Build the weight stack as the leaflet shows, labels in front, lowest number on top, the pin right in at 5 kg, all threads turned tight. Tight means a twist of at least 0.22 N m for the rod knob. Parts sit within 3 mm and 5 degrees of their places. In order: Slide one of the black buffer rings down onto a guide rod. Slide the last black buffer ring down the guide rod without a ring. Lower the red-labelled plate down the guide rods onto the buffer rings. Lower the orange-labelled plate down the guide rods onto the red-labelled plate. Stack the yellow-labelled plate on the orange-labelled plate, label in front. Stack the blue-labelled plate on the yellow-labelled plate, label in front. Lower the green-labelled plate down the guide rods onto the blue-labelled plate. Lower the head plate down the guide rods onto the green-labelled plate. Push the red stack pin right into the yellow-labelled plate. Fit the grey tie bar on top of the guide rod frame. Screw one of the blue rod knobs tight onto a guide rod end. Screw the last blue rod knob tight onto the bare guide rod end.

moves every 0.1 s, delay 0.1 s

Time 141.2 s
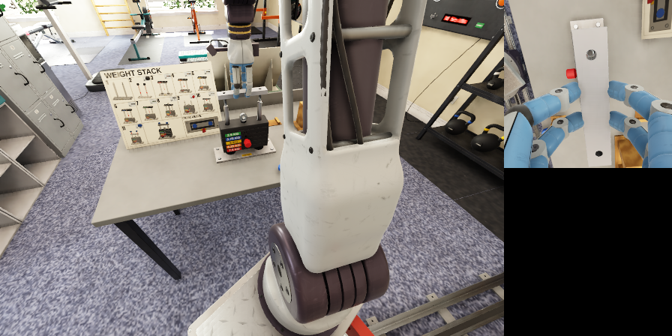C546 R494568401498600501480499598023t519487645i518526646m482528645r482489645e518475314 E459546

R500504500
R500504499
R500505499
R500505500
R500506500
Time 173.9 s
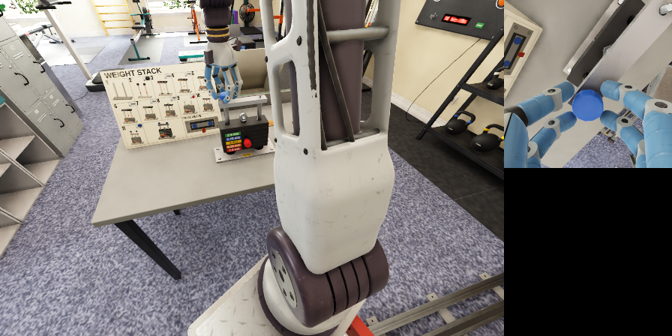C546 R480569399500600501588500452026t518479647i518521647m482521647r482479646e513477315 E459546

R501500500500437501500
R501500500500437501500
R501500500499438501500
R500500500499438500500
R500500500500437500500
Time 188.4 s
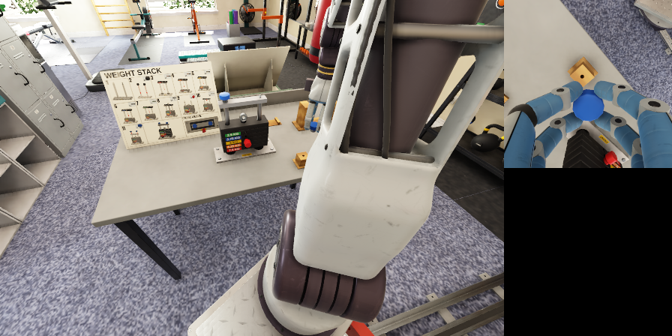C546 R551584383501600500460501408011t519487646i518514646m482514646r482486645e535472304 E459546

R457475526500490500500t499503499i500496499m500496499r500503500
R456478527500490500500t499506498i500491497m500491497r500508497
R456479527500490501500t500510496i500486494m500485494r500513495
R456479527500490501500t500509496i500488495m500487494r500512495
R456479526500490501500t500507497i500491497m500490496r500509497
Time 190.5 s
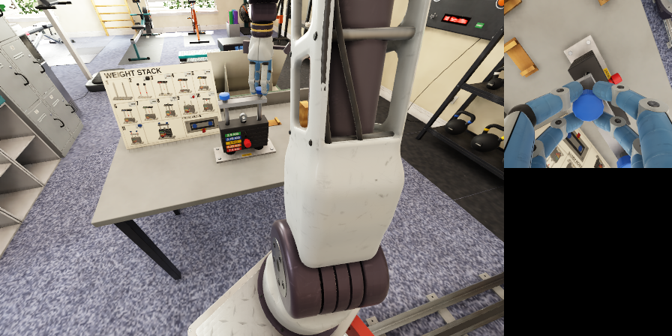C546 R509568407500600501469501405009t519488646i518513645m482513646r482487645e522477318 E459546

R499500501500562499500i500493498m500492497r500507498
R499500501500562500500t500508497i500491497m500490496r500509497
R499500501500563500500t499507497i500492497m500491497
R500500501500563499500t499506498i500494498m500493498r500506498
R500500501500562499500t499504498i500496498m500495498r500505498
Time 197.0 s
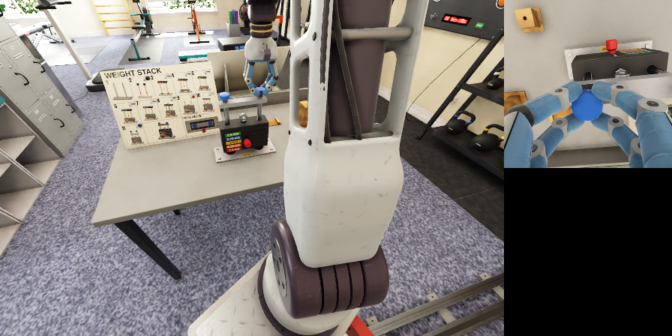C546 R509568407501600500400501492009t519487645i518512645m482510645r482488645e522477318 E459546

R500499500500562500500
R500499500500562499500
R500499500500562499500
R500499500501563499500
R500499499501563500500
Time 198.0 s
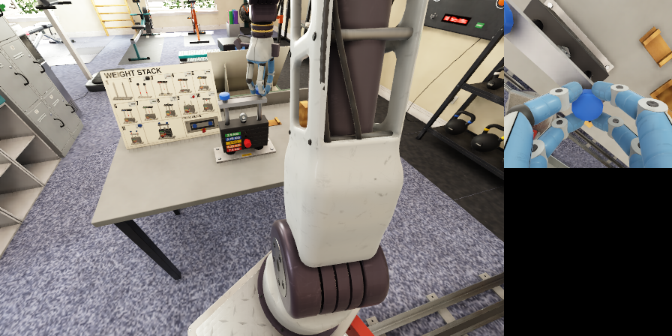C546 R510568407500600500555500583009t519487645i518512645m482511645r482488645e522477318 E459546

R499500500501562499500
R499500500501562500500
R499499500500562500500
R499499500500562500500
R499500500500562499500
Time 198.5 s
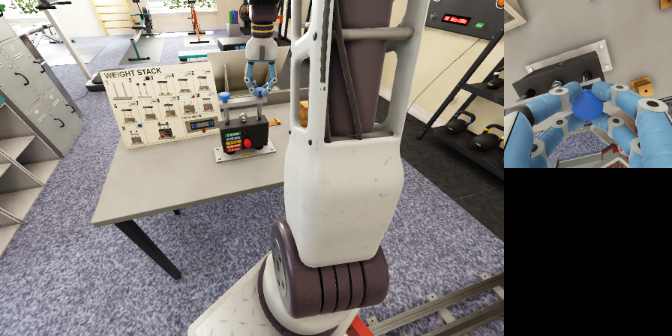C546 R509568407499600500599500487009t519487645i518512645m482511645r482488645e522477318 E459546

R499500500500562499500t500505498i500492497m500492497r500508497
R499499500500562499500t500501499i500498499m500498499r500502499
R499500500500555500500t500499500i500501500m500501500r500499500
R499500500500533500500
Rt500499500r500499500
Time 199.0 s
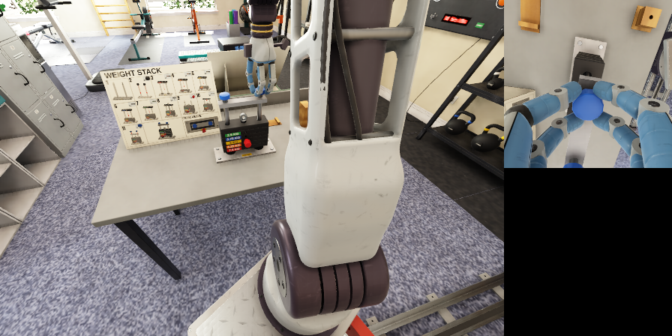C546 R509568407499600500540500408012t519486645i518514646m482512646r482487645e522477318 E459546

Rt500499500i500501500m500501500r500499500
Rt500496500i500504500m500504500r500496500
Rt499495500i500505500m500505500r500495500
R500500500500487500500t499495500r500495500
R500500500500463500500t500499500m500501500r500498500
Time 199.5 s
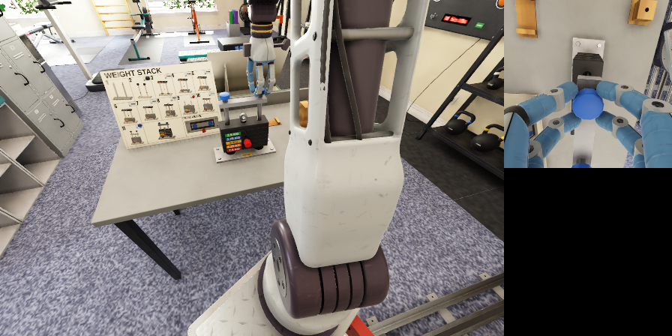C546 R509568407500600500538500407020t519481645i518518646m482516646r482483645e522477318 E459546

R500500500500445500500m500502500r500499500
R500500500500439501500t500500501i500501501m500503501r500498501
R501500500500438501500t500499501i500501501
R501500500500437501500i500502501r500498501
R500500500500437500500t500499500i500501500
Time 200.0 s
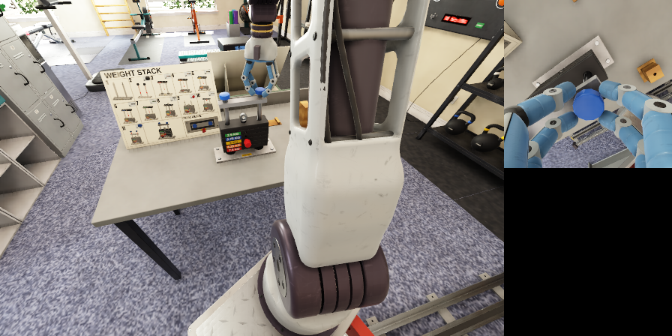C546 R509568407500600500598500481024t519480646i518520647m482520647r482480646e522477318 E459546

R500500500500438500500m500501500r500499500
R500500500499438501500
R501500500499438501500
R501500501500438501500
R500500501500438501500
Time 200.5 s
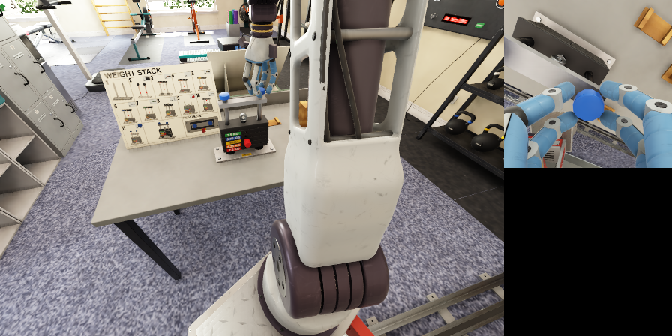C546 R509568407500600499560501580025t519479646i518521646m482521647r482479646e522477318 E459546

R500500501500438500500
R500500500500437500500
R500500500500437501500
R499500500499438501500
R499500500500438500500
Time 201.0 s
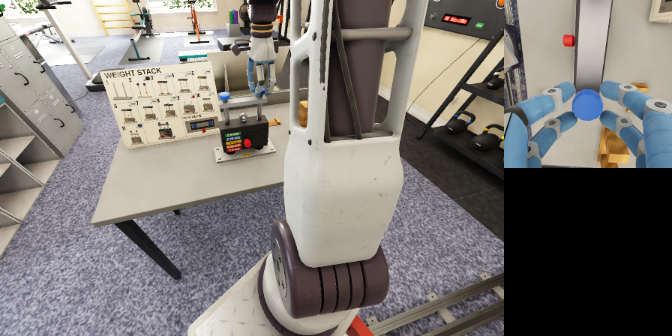C546 R509568408500600500453500588025t519479646i518521646m482521647r482479646e522477318 E459546

R499500500500438500500
R500500500500438501500
R500500500499438501500
R500500500500438500500
R499500500500437500500
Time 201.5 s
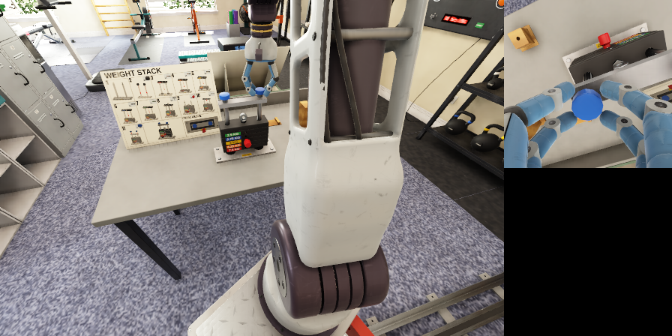C546 R509568408500600500400500497025t519479646i518521646m482521647r482479646e522477318 E459546

R500500500500437500500t500502500i500497500m500496500r500503500
R500500500499438501500t500504500i500495500m500495500r500504500
R500500499499438501500m500495500r500504500
R500500499500438501500t500504500i500496500m500496500r500504500
R500500500500452500500t500501500i500498499m500497499
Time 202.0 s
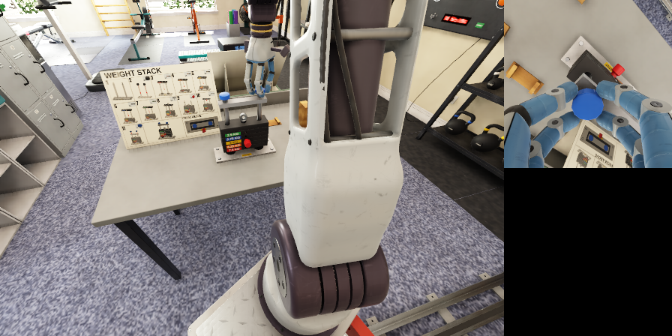C546 R509568407500600500459500409017t519483646i518516646m482516647r482483646e522477318 E459546

R500500500t500505498i500492497m500491496r500508497
R499500500500509500500t500508497i500486495m500486494r500513495
R500500500501538500500t500506497i500489496m500491496r500509496
R500500501501556499500t500507498m500494499r500507498
R500500501500562499500t500507497i500490496
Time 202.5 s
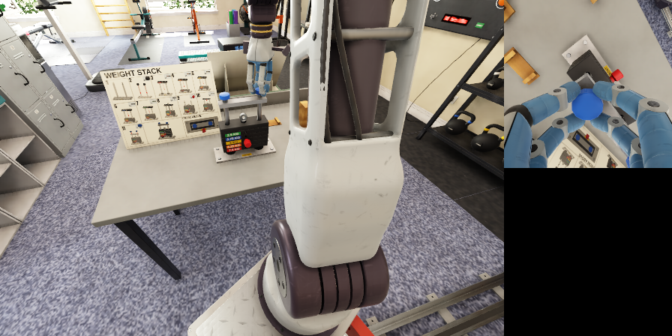C546 R509568407500600501456500410012t519485645i518513646m482510644r482489645e522477318 E459546

R500500500500562500500t500508497i500488496m500492498r500508497
R500500500500562500500t499509496i500487494m500491496r500510495
R500500500500562499500t499510496i500486494m500490495r500511495
R501500500500562499500m500491496
R501500500500562499500
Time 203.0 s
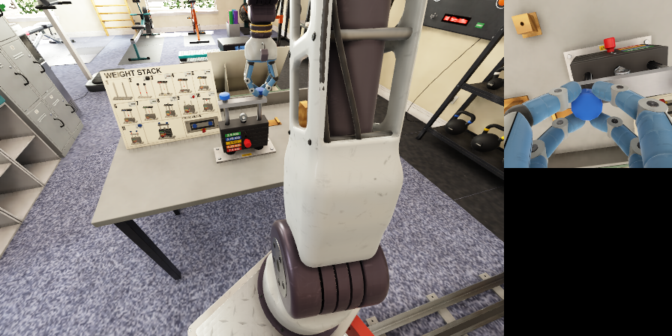C546 R509569408500600500400500500010t519486645i518512645m482509645r482489645e522477318 E459546

R501500500500562500500
R500500499500562500500
R500500499500562499500
R500500499500562499500
R500500499500562499500
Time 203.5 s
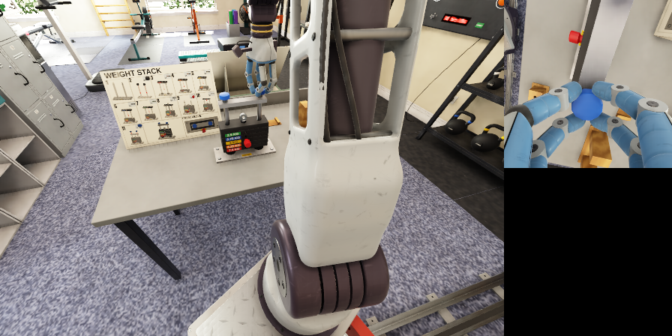C546 R509569408500600499456501590010t519486645i518512645m482509645r482489645e522477319 E459546

R500500499501562499500
R499500499500562499500
R499500499500562500500
R499500500500562500500
R499500500501562499500
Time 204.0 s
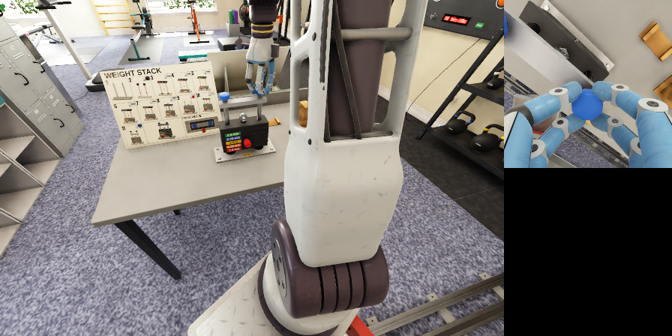C546 R510569407500600500561501579010t519487645i518512645m482510645r482489645e522477318 E459546

R499500500500562499500
R498500500500562500500
R498500500500563500500
R498500500501563499500
R499500500500562499500
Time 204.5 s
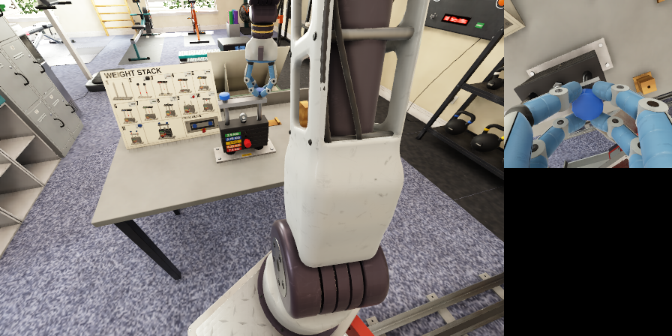C546 R509569407499600500598501480010t519487645i518513645m482510645r482489645e522477318 E459546

R499500501500562499500t500504498i500493497m500495498r500505498
R499500501500562500500t500501500i500499500m500500501r500500501
R499500501501548500500t500499500i500501500m500501500r500499500
R499500500500525500500
Rt500499499i500500499m500501499r500499499
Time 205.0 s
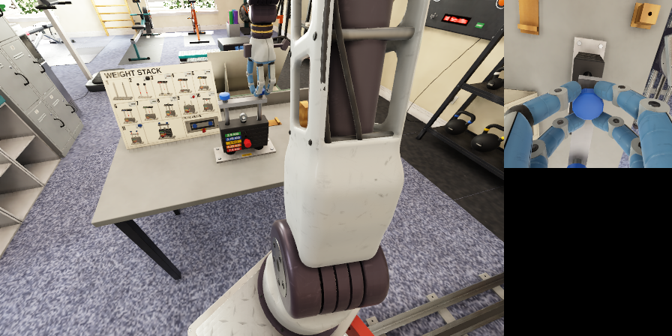C546 R509569407500600501538501408013t519486645i518515646m482511646r482489645e522477318 E459546

Rt500499500i500501500r500498500
R500500500t499495500i500504500m500504500r500495500
Ri500504500m500505500r500495500
R500500500500485500500t499496500i500504500
R500500500500460500500t501500500i500502500m500502500r500499500
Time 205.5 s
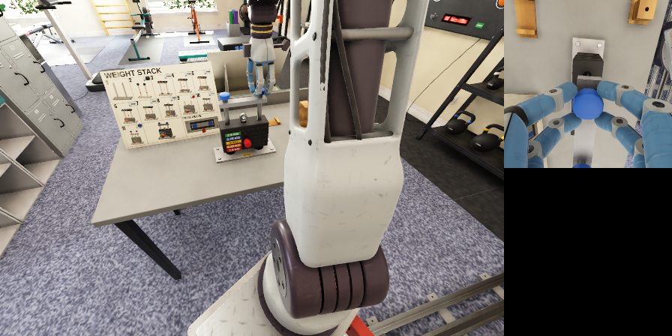C546 R509569407500600500538500407021t518481645i518518646m482515645r482484645e522477318 E459546

R500500500500443500500t500500501m500503501r500498501
R501500500500438501500t500500501i500501501m500503501r500497501
R501500500500438501500t500499501m500504501r500497501
R501500500500438501500i500501501r500497501
R500500500500438500500t500499500m500502501
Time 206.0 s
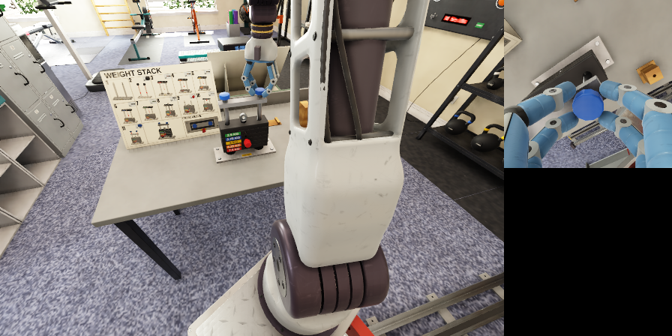C546 R509569407500600500599500483024t519480646i518520647m482519646r482481646e522477318 E459546

R500500500500438500500
R500500500499438501500
R500500500499438501500
R500500501500437501500
R500500501500437501500
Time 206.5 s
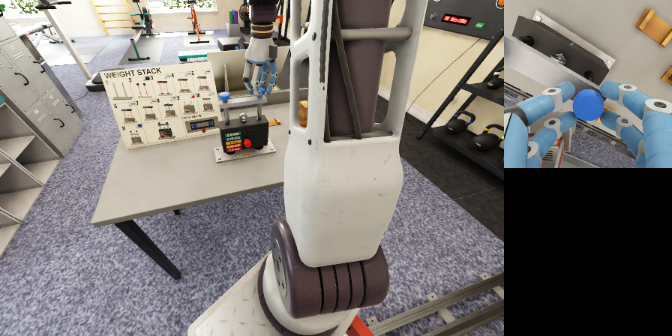C546 R509569407500600499558501581025t519479646i518521647m482521647r482479646e522477318 E459546

R500500501500438500500
R500500500500438500500
R500500500500438501500
R500500500499438501500
R500500500499438500500
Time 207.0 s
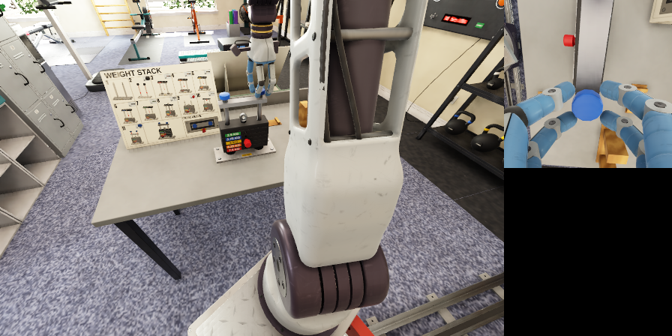C546 R509569408500600500452500588025t519479646i518521647m482521647r482479646e522477318 E459546

R499500500500437500500
R499500500500437501500
R500500500500438501500
R500500500500438501500
R500500500500438500500t500499500i500499500m500499500
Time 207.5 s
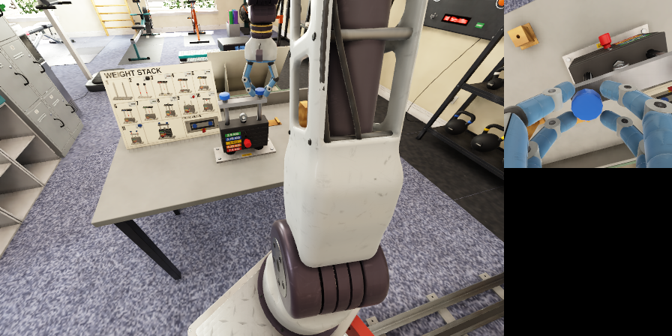C546 R509569408500600500400500495025t519479646i518521647m482521647r482479646e522477318 E459546

R500500500500438500500t500503500i500496500m500496500r500504500
R500500500499437500500t500504500i500495500m500495500r500505500
R500500499499437500500i500495500m500495500
R499500499500438501500t500504500i500496500m500496500r500504500
R500500500500455501500t500501500i500496499m500497499r500503499
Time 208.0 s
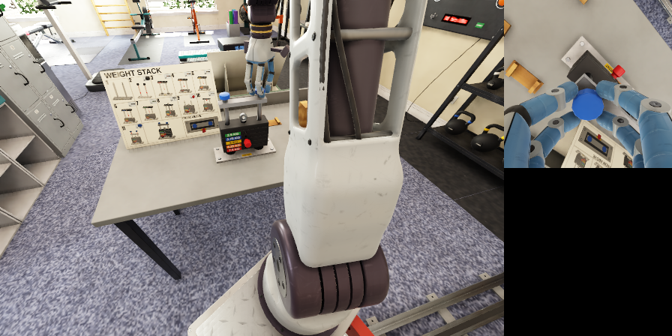C546 R509569407500600500461500408017t519483646i518516647m482516647r482484646e522477318 E459546

R500500500t500505498i500491496m500492497r500508497
R500500500500513500500t500508497i500485494m500487495r500513495
R500500500501541500500t500506497i500488495m500491496r500509496
R500500501500557499500t500507498i500489496m500494498r500507498
R500500501500561499500i500489496m500493498r500507498
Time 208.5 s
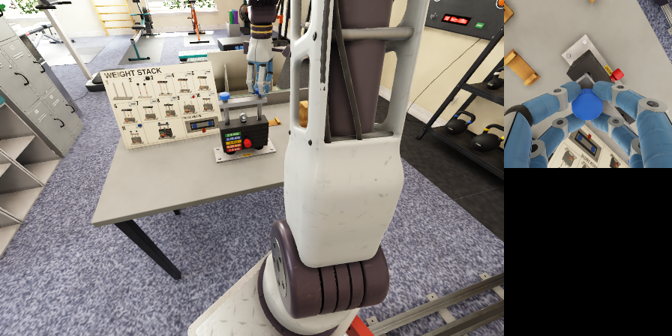C546 R509569407500600501454501411012t519485645i518513646m482510645r482489645e522477318 E459546

R500500501500562499500t499508497i500487495m500492497r500509496
R500500500500562500500t499509497i500485494m500490496r500511496
R500500500500562500500t499510496r500512495
R500500500500562499500r500511495
R500500500500562499500t500509496i500486494
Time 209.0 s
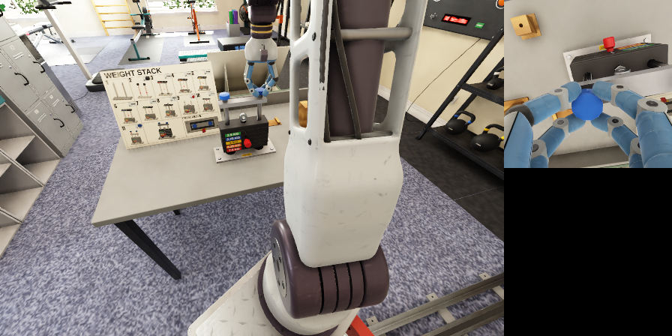C546 R509569408500600500400500502010t519486646i518513646m482510645r482489645e522477318 E459546

R500500500500562499500i500487495m500492497r500509496
R500500500500562499500t500508497
R500500499501562499500m500491496r500510496
R500500499501562500500m500490496
R500500499500562500500
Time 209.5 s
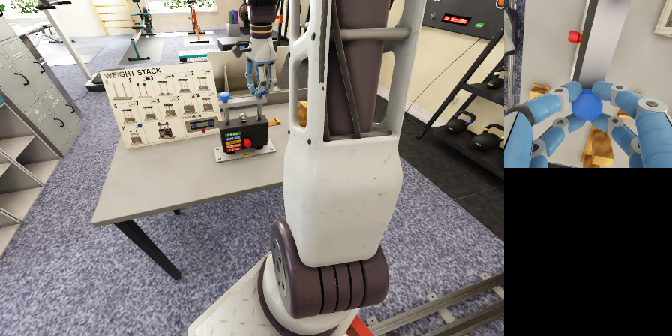C546 R509569408501600500458500591010t519487646i518512646m482510645r482489645e522477319 E459546

R500500499500562500500
R499500499500562499500
R499500499500562499500t499506497i500489495m500492496r500509496
R499500499500562499500t499505498
R499500500501563499500i500489496m500492497r500508497
